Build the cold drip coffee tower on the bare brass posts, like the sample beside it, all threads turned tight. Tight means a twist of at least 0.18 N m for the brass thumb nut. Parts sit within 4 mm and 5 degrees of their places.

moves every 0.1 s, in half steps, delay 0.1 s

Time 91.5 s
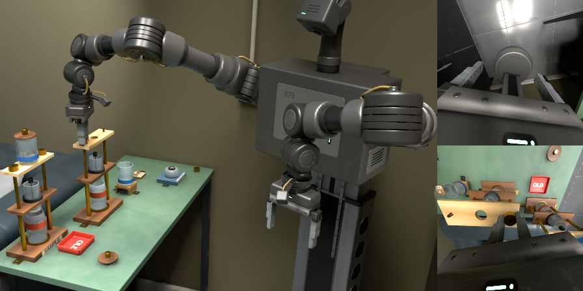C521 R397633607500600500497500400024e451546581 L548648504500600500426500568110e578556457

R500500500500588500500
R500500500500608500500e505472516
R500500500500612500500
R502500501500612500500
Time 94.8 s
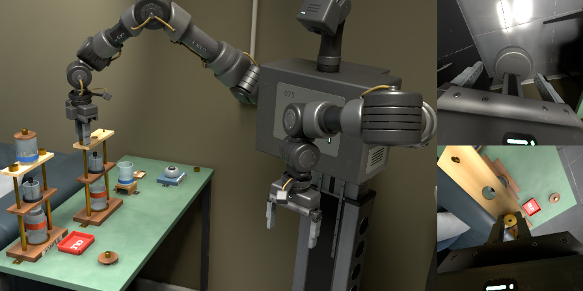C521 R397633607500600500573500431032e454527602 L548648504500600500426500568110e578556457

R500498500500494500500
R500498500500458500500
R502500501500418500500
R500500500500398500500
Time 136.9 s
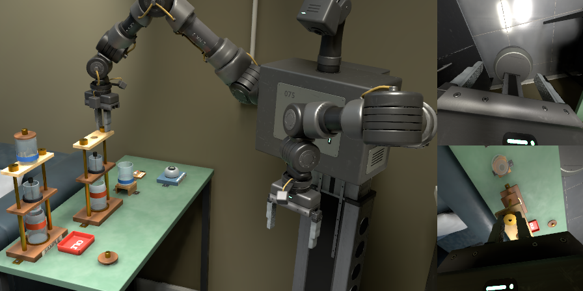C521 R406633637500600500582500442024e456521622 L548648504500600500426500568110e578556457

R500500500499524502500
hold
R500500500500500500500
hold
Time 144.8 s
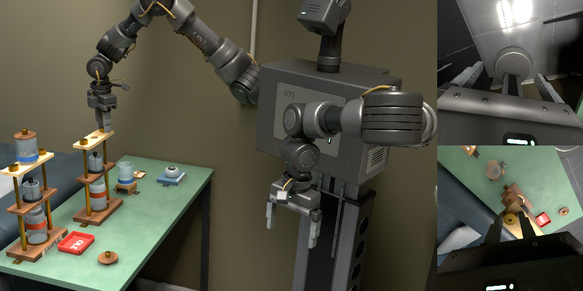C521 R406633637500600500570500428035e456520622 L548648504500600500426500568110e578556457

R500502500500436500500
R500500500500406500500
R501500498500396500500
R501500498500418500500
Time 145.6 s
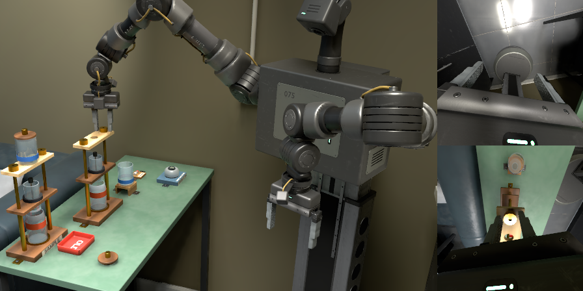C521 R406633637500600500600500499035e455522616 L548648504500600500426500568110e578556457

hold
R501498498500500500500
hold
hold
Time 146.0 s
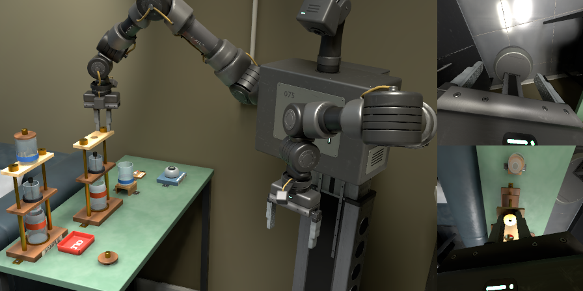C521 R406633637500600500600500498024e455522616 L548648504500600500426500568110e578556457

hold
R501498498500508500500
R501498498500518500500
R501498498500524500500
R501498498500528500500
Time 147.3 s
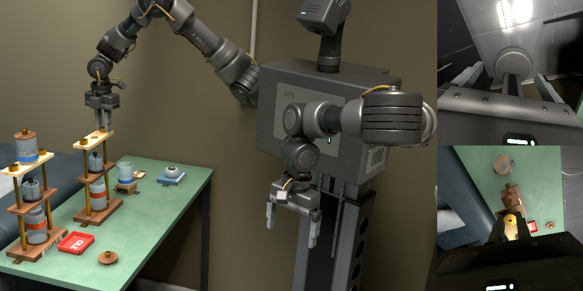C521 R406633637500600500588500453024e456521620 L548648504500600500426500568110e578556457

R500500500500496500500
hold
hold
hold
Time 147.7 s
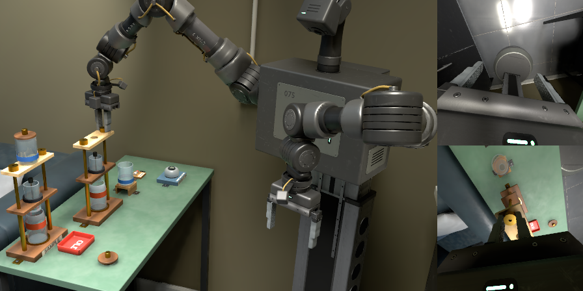C521 R406633637500600500587500451024e456521621 L548648504500600500426500568110e578556457

hold
R501500498500506500500
R501500498500512500500
R501500498500516500500
R500500500500516500500
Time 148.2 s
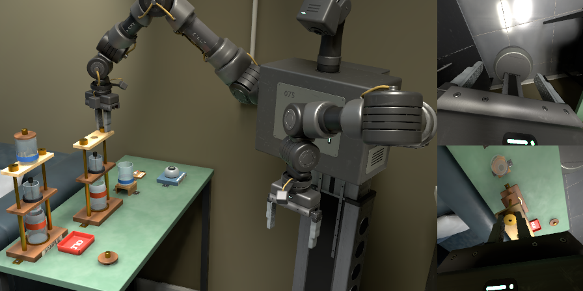C521 R406633637500600500585500447024e456521621 L548648504500600500426500568110e578556457

R500500500500512500500
hold
hold
R500500500500502500522
hold
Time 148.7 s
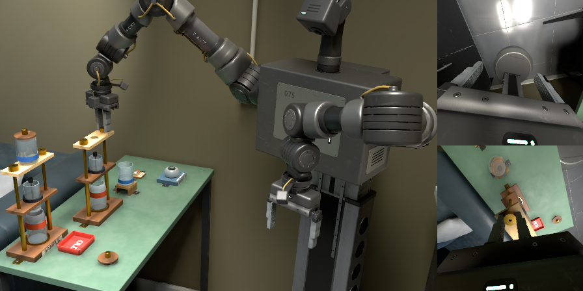C521 R406633637500600500582500442024e456521621 L548648504500600500426500568110e578556457

hold
hold
R502494501
R502476501
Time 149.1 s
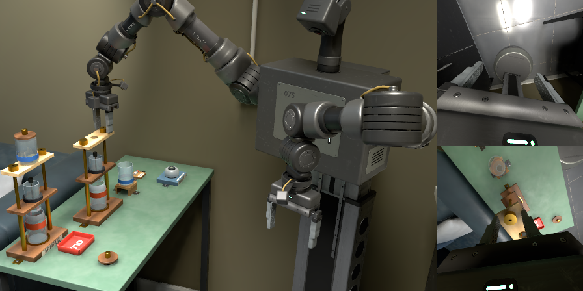C521 R406633637500600500581500442046e456521621 L548648504500600500426500568110e578556457

R500456496500498500500
R493450474500478500500
R484456452500454500500
R482474442500440500500
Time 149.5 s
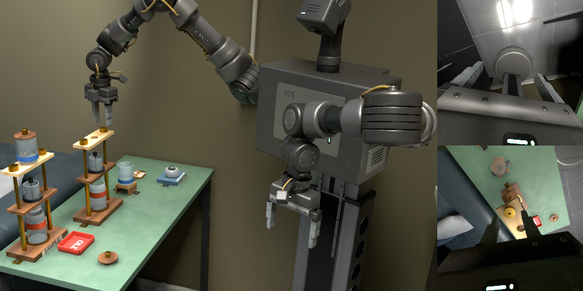C521 R406625635500600500585500447046e460517620 L548648504500600500426500568110e578556457

R480490441500432500500
R480500443500430500500
R480504445500430500500
R482506446500430500500
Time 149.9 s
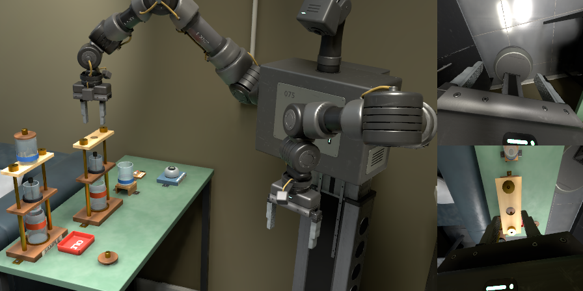C521 R401622622500600500600500493046e460518610 L548648504500600500426500568110e578556457

R484510447500434500500
R483520449500444500500
R486530457500458500500
R491536473500474500500
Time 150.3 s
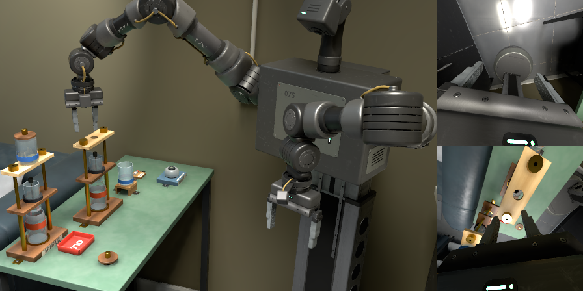C521 R398625611500600500591500540046e457524601 L548648504500600500426500568110e578556457

R496534491
R500526500
R502518501497500501460e491514491
R502510501499500502460
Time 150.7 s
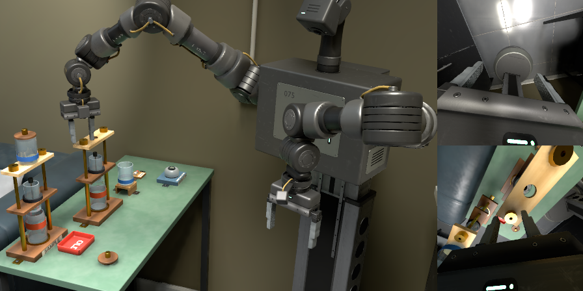C521 R397632607500600501586499551046e454528598 L548648504500600500426500568110e578556457

R500502500500502500460
R500500500500502500462
hold
hold
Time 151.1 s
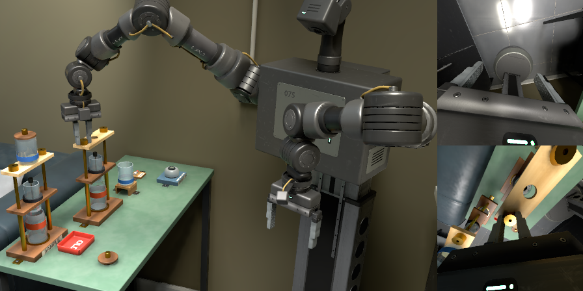C521 R397633607500600500586500550024e454530597 L548648504500600500426500568110e578556457

hold
hold
R498498499500510500500
R498498499500518500500
R498498499500522500500
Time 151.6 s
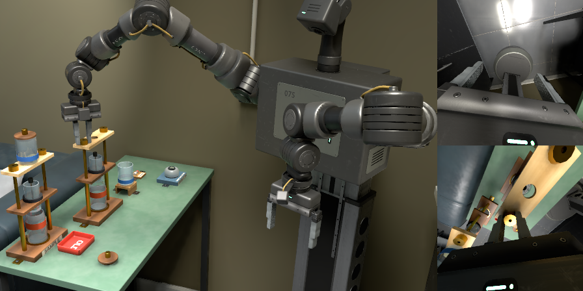C521 R397633607500600500589500546024e454530597 L548648504500600500426500568110e578556457

R498498499500524500500
R498498499500524500500e500500500
R498498499500524500500e501504494
R500500500500498500500e500500500
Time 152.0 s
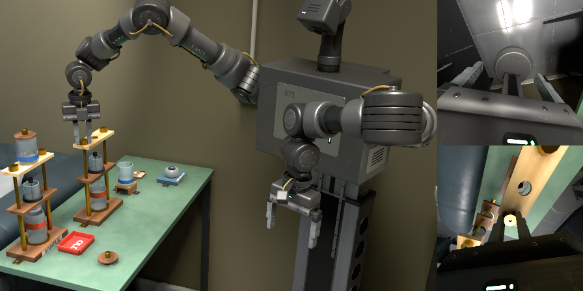C521 R397633607500600500595500531024e454529597 L548648504500600500426500568110e578556457

Re500498504
hold
hold
hold
R500500500500506500500
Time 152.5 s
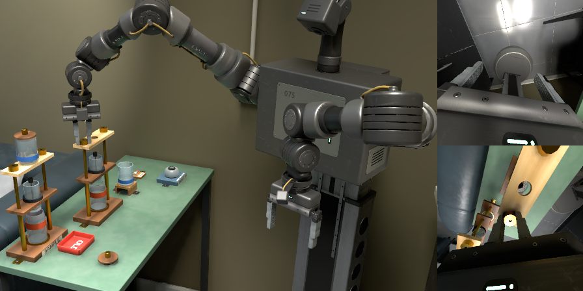C521 R397633607500600500594500534024e454529597 L548648504500600500426500568110e578556457

R500500500500514500500
R500500500500518500500
R500500500500518500500
R500500500500512500500e500502496
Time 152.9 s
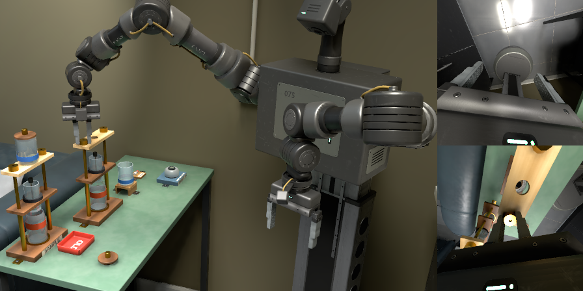C521 R397633607500600500597500526024e454529598 L548648504500600500426500568110e578556457

hold
R500500500500504500500
hold
R500500500500504500522
hold
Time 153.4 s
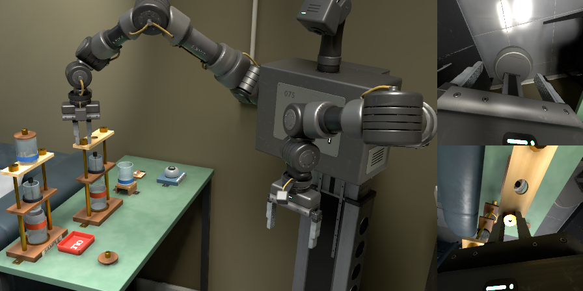C521 R397633607500600500597500523024e454529597 L548648504500600500426500568110e578556457

hold
R500500500500502500500
hold
hold
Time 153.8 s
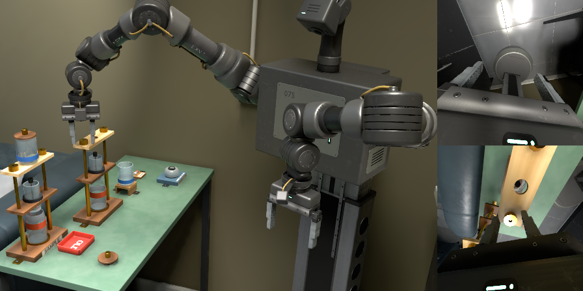C521 R397633607500600500598500522046e454529597 L548648504500600500426500568110e578556457

R500496500
R500478500
R507458499
R536450500500496500500
R569456501500492500530
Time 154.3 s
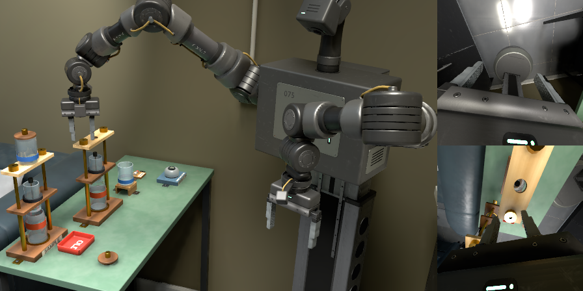C521 R397629607500600500598500522046e456527598 L548648504500600500426500568110e578556457

R590476503500484500500
R601498508500476500500
R599514516501468498500
R595524525501464498500
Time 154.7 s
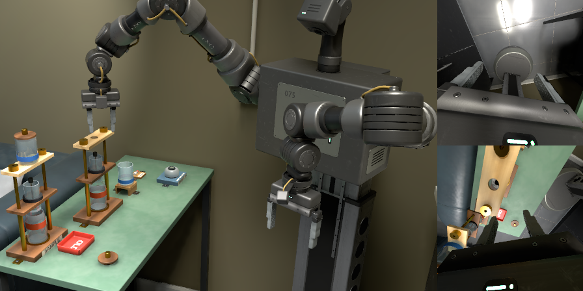C521 R415623608499600500594501533062e468517592 L548648504500600500426500568110e578556457

R587534537501462498500e515494488
R579542548500462500500e496500504
R562546560500462500500e472512520
R547554571501462498500e453524535
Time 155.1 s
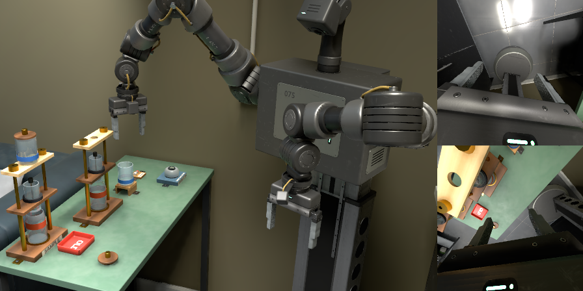C521 R434630616499600500582500557076e471516589 L548648504500600500426500568110e578556457

R521558578501462498500
R499558582500462500500
R483556583500462500500
R471554580500464500500
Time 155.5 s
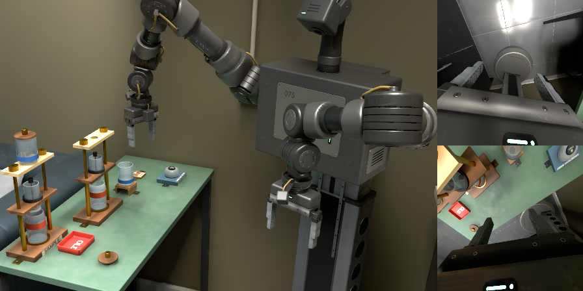C521 R439642632500600500562500578076e459523599 L548648504500600500426500568110e578556457

R461552577500464500500
R452550572502464501500e452554565
R447550570502466501500
R445552564500472500500
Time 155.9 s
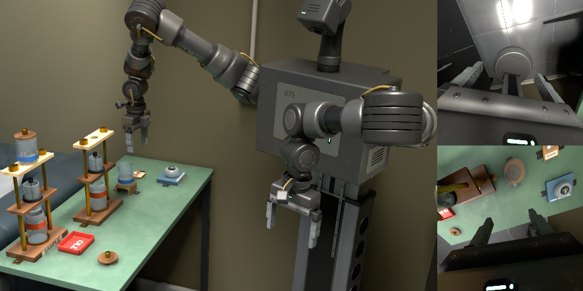C521 R431654649500600500539500592076e446534614 L548648504500600500426500568110e578556457

R451552554500480500500
R460548540501490503500
R475542523501496503500
R490536511
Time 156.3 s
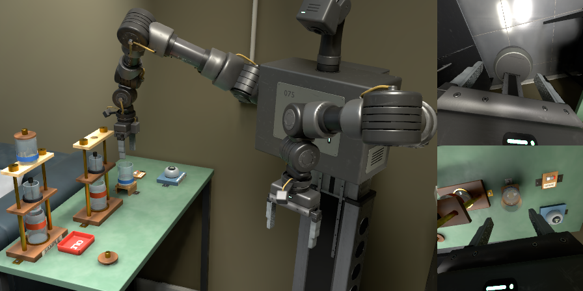C521 R420665661501600500524500597076e439547624 L548648504500600500426500568110e578556457

R497520501
hold
R500498500500500500500
hold
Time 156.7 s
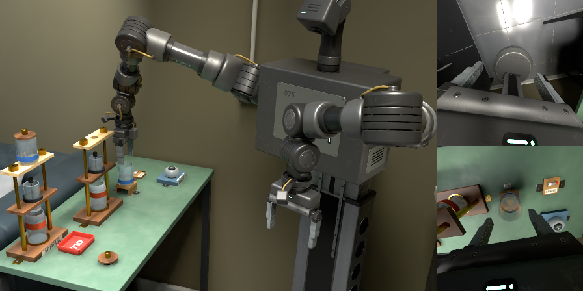C521 R419670662500600500523500597076e437552626 L548648504500600500426500568110e578556457

hold
R498522499
R497544501
R496558503e487546518
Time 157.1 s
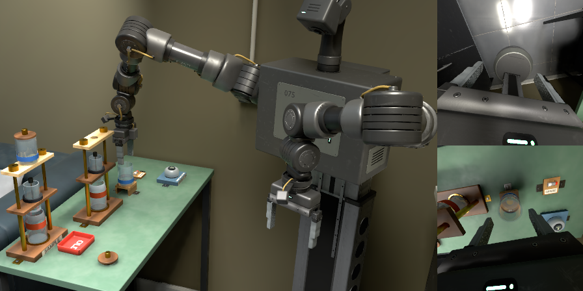C521 R419672662500600500523500597076e437553627 L548648504500600500426500568110e578556457

R497560501e488546519
R500552500e490542515
R502538501
R503520499
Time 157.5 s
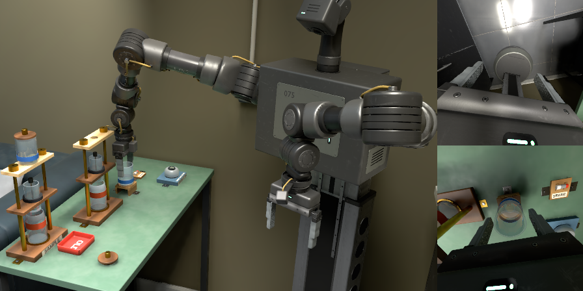C521 R418684662500600500523500597076e434563630 L548648504500600500426500568110e578556457

hold
R500498500500498500500
R500498500500498500460
R500500500500500500460
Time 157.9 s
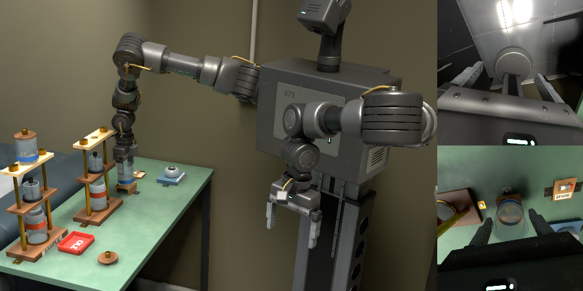C521 R418687662500600500523500597076e433565630 L548648504500600500426500568110e578556457

R500500500500500500460
R500500500500500500460
R500500500500500500490
R500500500500500500490
R500500500500500500490
hold
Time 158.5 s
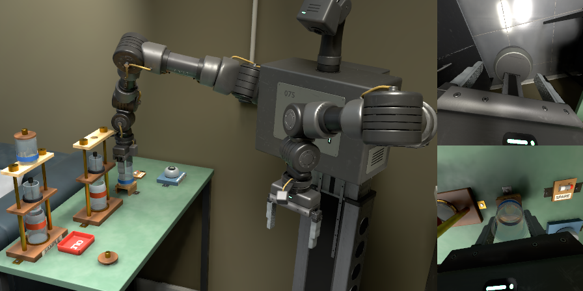C521 R418687662500600500523500597057e433565630 L548648504500600500426500568110e578556457

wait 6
R500502500
hold
hold
R500476500
R500448500500502500500
R496418498
R488398496500500500500
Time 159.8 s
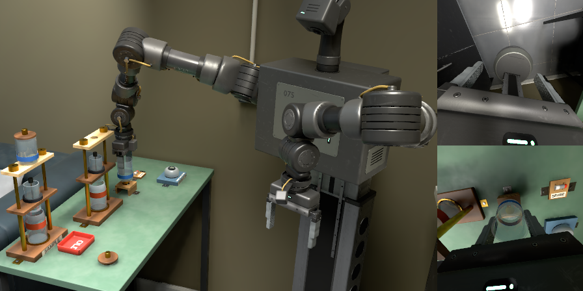C521 R418680663500600500523500597057e434561629 L548648504500600500426500568110e578556457

R474392498500496500500
R459398497500494500500e528434489
R449404495500494500500e528440494
R443408489500494500500e525450495
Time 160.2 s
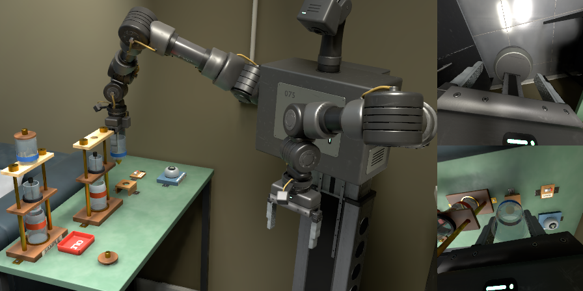C521 R411657662500600500520500598057e440545625 L548648504500600500426500568110e578556457

R439410483500492500500e522458496
R440410477500492500500
R442410469500492500500
R448412461500492500500
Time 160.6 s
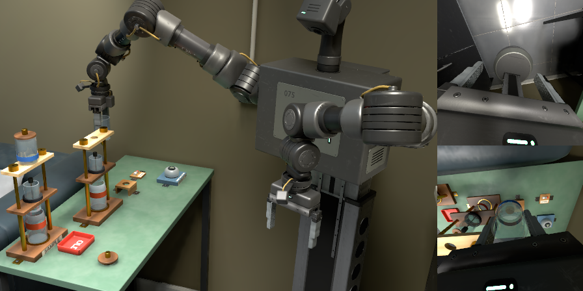C521 R398637657500600500515500599057e445535625 L548648504500600500426500568110e578556457

R459414448500492500500
R472418436500494500500
R490422426500494500500
R508430417500492500500
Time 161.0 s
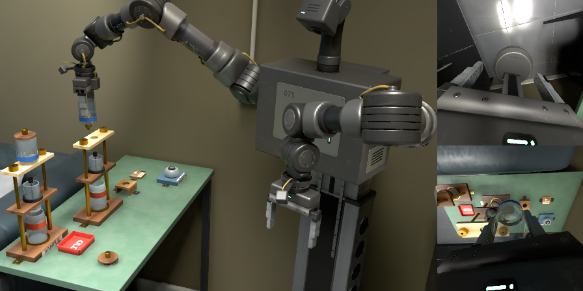C521 R390619646500600500510500600057e450528622 L548648504500600500426500568110e578556457

R531446412500494500500
R544466412500494500500
R548494428
R539520448e524488456
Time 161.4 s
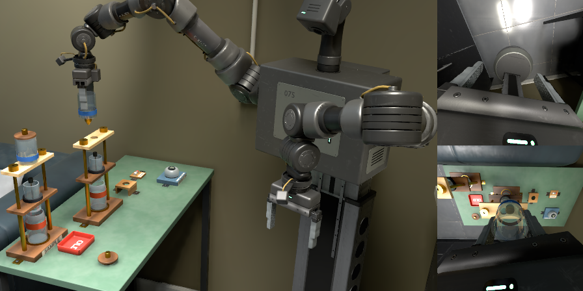C521 R397610627500600501505499600057e458520610 L548648504500600500426500568110e578556457

R523534471
R509532491
R502520501
hold
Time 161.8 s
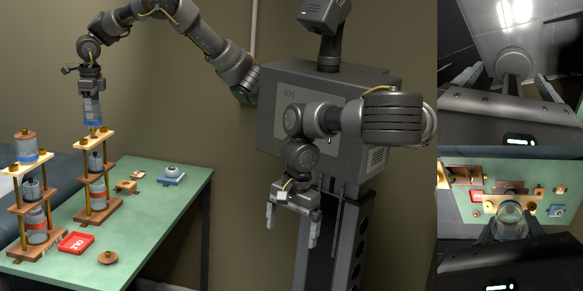C521 R402616622500600500505500600057e461519603 L548648504500600500426500568110e578556457

hold
hold
hold
hold
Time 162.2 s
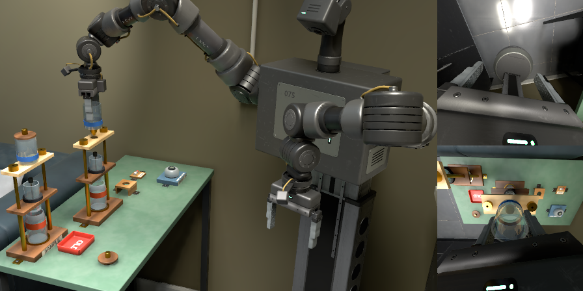C521 R402616622500600500505500600057e460520602 L548648504500600500426500568110e578556457

R499504502
R500506500500498500500
R503508499
R503510499
